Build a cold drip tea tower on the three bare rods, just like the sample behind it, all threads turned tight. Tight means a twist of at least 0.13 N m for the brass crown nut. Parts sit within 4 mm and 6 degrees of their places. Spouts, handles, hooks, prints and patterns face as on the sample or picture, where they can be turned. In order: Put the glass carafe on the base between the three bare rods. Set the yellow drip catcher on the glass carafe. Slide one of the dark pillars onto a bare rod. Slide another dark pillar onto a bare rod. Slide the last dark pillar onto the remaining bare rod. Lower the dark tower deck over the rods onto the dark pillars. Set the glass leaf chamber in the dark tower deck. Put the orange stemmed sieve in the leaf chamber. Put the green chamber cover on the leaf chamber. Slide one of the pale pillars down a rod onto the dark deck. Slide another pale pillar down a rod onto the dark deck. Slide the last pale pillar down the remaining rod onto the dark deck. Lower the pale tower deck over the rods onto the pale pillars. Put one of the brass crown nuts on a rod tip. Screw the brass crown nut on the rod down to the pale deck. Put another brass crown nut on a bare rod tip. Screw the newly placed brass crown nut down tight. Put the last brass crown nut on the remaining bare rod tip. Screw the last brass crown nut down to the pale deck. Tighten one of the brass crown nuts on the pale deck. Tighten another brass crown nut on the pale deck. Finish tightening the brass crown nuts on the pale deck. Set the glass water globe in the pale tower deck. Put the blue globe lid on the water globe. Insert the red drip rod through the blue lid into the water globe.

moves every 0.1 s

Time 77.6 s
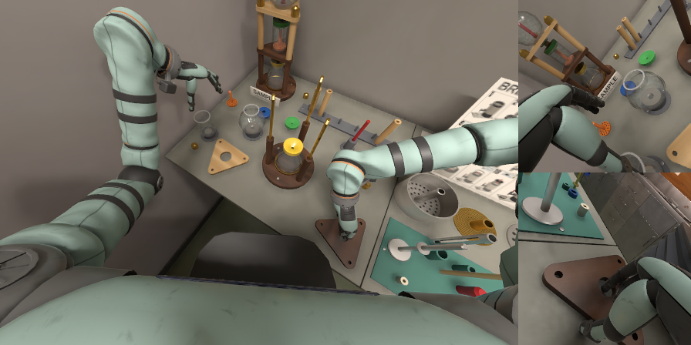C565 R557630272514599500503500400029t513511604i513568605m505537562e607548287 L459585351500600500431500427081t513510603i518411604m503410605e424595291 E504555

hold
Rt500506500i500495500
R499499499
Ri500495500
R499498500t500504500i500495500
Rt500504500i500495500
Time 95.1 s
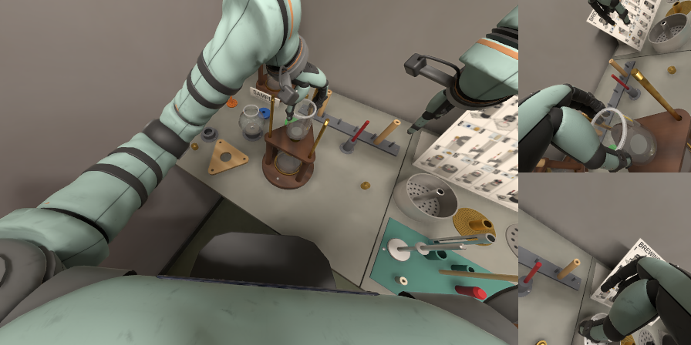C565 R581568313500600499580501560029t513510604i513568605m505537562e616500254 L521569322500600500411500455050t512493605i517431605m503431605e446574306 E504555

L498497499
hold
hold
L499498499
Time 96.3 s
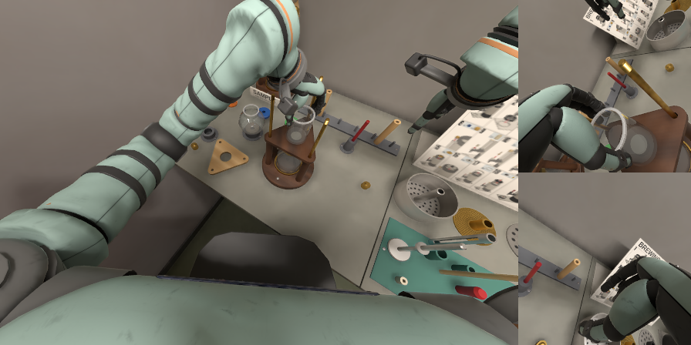C565 R581568313500600499580501560029t513510604i513568605m505537562e617500253 L521573322500600500411500455050t512493605i517431605m503431605e444576306 E504555

L499504499
L499502498
hold
hold
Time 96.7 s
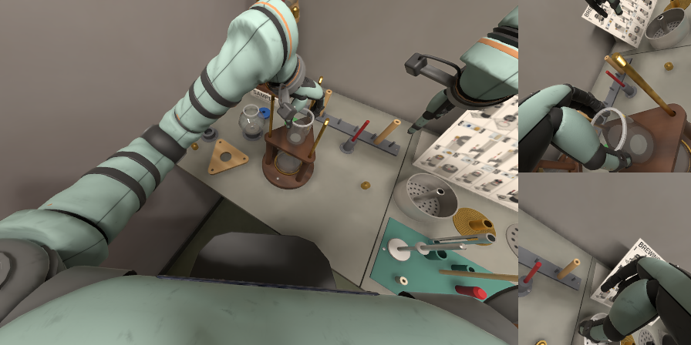C565 R581568313500600499580501560029t513510604i513568605m505537562e617500254 L521575322500600500411500455052t512495605i518430606m503431606e444577305 E504555

Lt500491500i500505500m500503500
Lt500499500i500500501m500501500
Lt500501500i500499500m500499500
L499499499t500501500i500499500m500498500
Lt500502500i500498500m500498500
Lt500502500i500497500m500497500
Lt500507500i500492500m500491500
Lt500505500
Lt501503500
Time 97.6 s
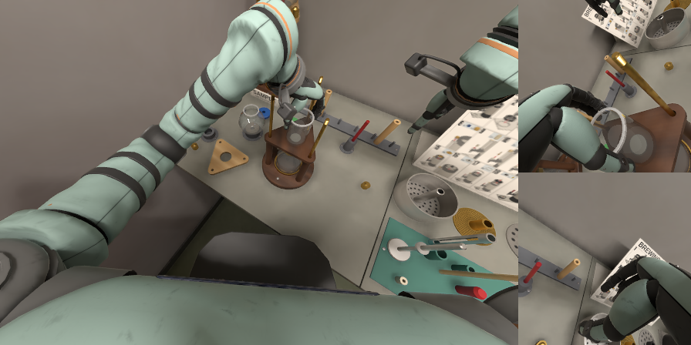C565 R581568313500600499580501560029t513510604i513568605m505537562e616500254 L521575322500600500411500455063t512500605i518424606m503424606e444577305 E504555

hold
L499494499
L499488499
L498484499
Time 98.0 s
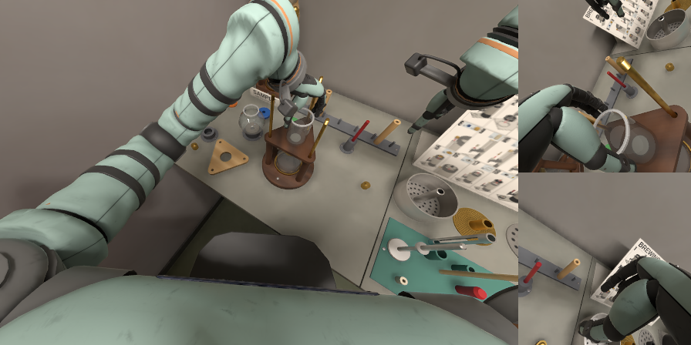C565 R581568313500600499580501560029t513510604i513568605m505537562e617500254 L521573322500600500411500455067t513501605i518421606m503420606e444575306 E504555

L498483499
L499487499
hold
hold
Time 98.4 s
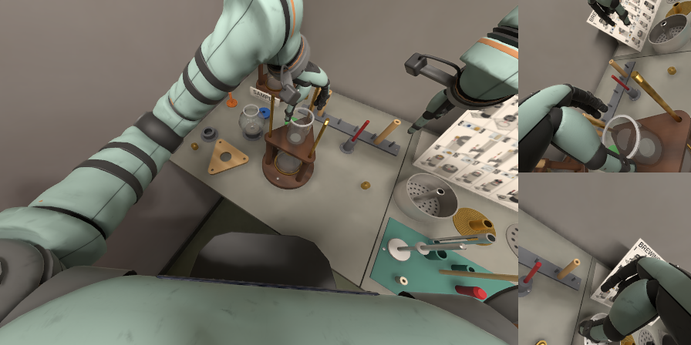C565 R581568313500600499580501560029t513510604i513568606m505537562e617500254 L521568322500600500411500455067t513501605i518421606m503420606e444571308 E504555

hold
Li500499500m500501500
Lt500502500i499496500m500513497
Lt500506499i497493499m501531485
Lt500508499i496492498m502540466
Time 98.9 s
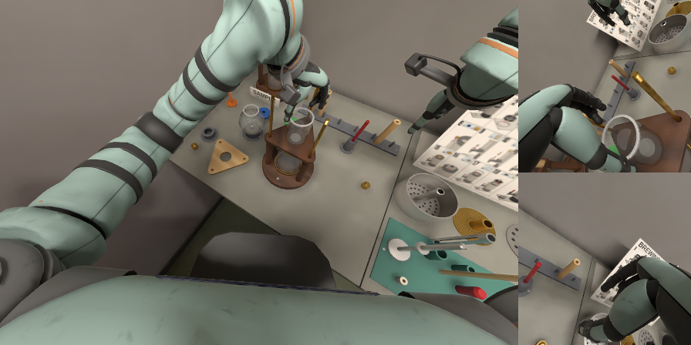C565 R581568313500600499580501560029t513510604i513568605m505537562e617500254 L521568322500600500411500455062t513504604i516416605m504442598e444571308 E504555

Lt500508499i496494498m502529462
Lm501514475
hold
Lm500501495
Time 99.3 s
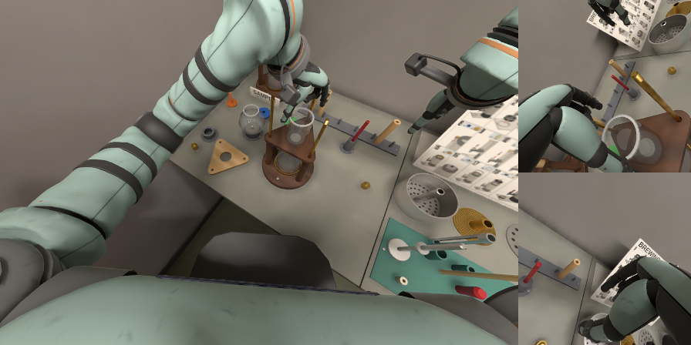C565 R581568313500600499580501560029t513510604i513568606m505537562e617500254 L521568322500600500411500455060t513511603i513412604m505464567e444571308 E504555

hold
Lm500500496
L497495501500499500500t500491502i500511502
L494489506500498500500t500485502i500516502
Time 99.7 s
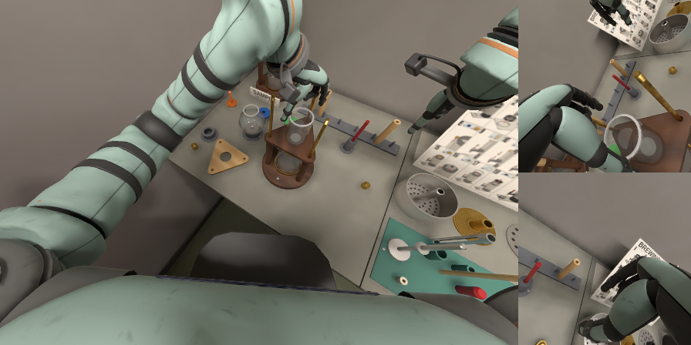C565 R581568313500600499580501560029t513510604i513568605m505537562e616500254 L521567323500600500411500454054t513507604i513417605m505464562e444570309 E504555

L490485515500495499500t500485501i500516501e497492503
L483483527500492499500t500489500i500512500e494492503
L478490535500490499500t500492499i500511500e490495502
L475503539500488499500t500489500i500512500e488505499
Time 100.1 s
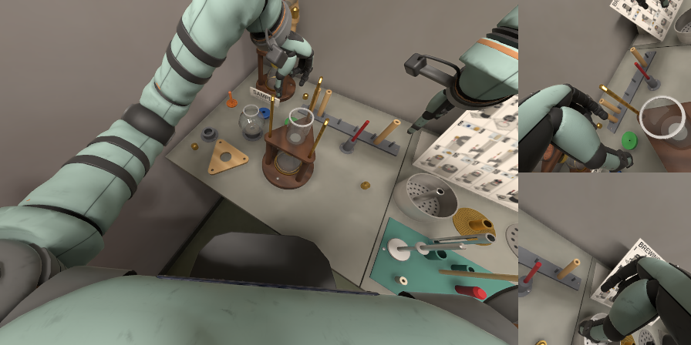C565 R581568313500600499580501560029t513510604i513568605m505537562e616500254 L513563336501600499418501443031t513493605i513433605m505464562e440567310 E504555

L473515539501488500500t500489500i500512500e489514495
L473523538501489500500t500489500i500505500
L473526535501489500500t500491500i500505500
L472527534501489500500t500498499i501506499
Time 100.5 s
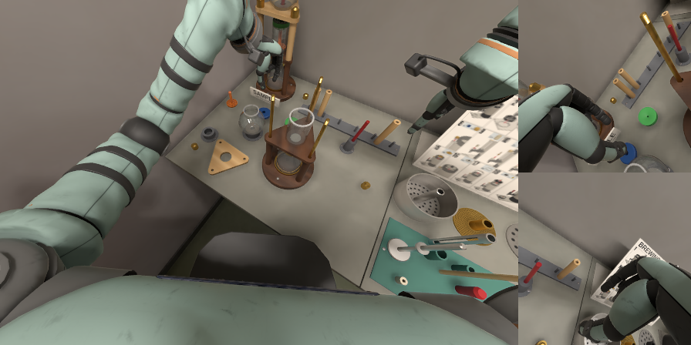C565 R581568313500600499580501560029t513510604i513568605m505537562e617500253 L501573353501600500429501429015t513481605i513442606m505464562e435573307 E504555

L471526534501489501500t501486496i503519494m500500498
L471525534501489501500t500497500i500501500m500500501
L471526534501489501500t501488497i501509497m500500499
L471526534501489501500t499505502i498491503m500500501
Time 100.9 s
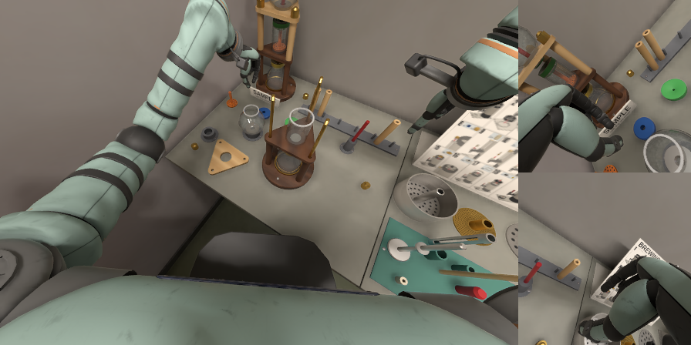C565 R581568313500600499580501560029t513510604i513568605m505537562e617500253 L489585369500600500442500419002t514472603i514452603m505464562e431578305 E504555

L471525535501489500500t499503501
L471525535501489500500
L472525535501489500500
L472525535501489500500t500501500
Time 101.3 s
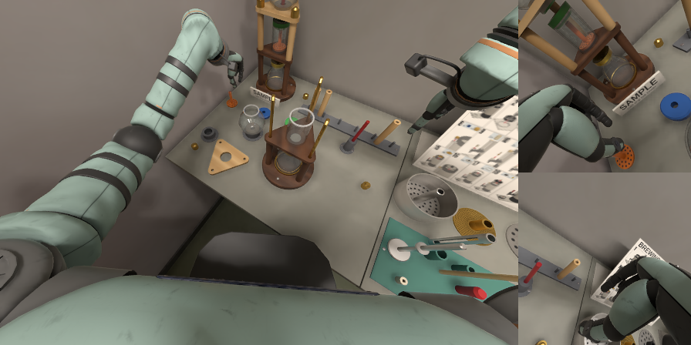C565 R581568313500600499580500560029t513510604i513568605m505537562e617500253 L478596383500600499454500411010t513477604i513445606m505464562e429577305 E504555

L474525533501490500500
L477524530501491500500
L483522523501492500500
L490518513501495500500
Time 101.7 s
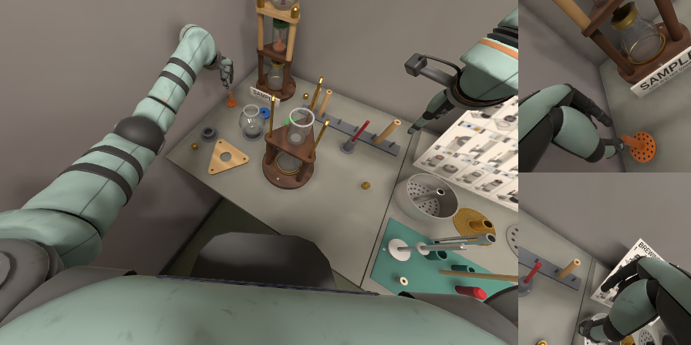C565 R581568313500600499580500560029t513510604i513568605m505537562e617500253 L468607396501600499467499406010t513477604i513445606m505464562e432573307 E504555

L495511505
L498504501501499501500
hold
hold
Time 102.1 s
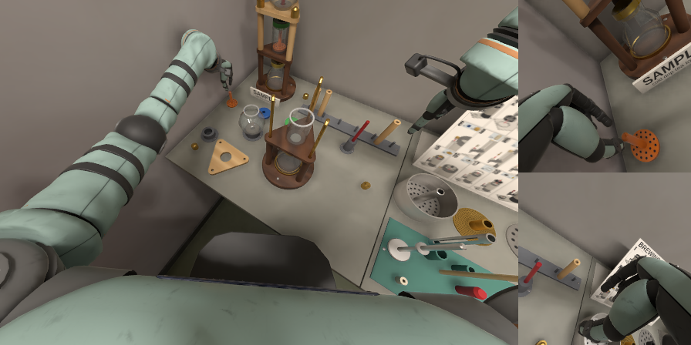C565 R581568313500600499580500560029t513510604i513568605m505537562e617500253 L466610398500600500469500405010t513477604i513445606m505464562e434572307 E504555

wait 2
L500499498
hold
L500498498
L500498498
hold
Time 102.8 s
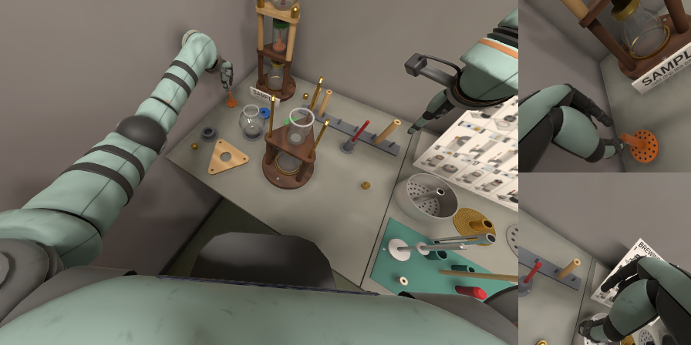C565 R581568313500600499580500560029t513510604i513568605m505537562e617500253 L467611398500600500469500405010t513477604i513445606m505464562e434573307 E504555

hold
L499503498
L499508498
L499511499
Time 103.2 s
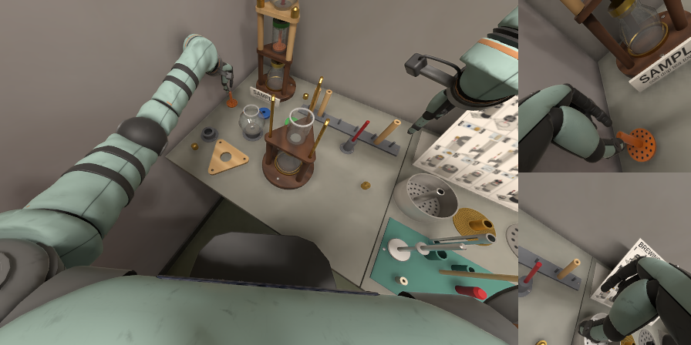C565 R581568313500600499580500560029t513510604i513568605m505537562e617500253 L467613398500600500469500405010t513477604i513445606m505464562e434573307 E504555

L498511499500501500500
L499508498
L499505498
hold
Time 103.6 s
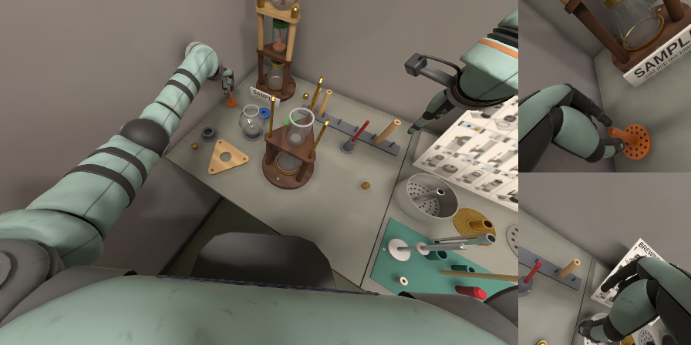C565 R581568313500600499580500560029t513510604i513568605m505537562e617500253 L466617398500600500468500405010t513477604i513445606m505464562e435574307 E504555

L500499498
hold
hold
Lt500498500i500504500
Lt500495500i500506500
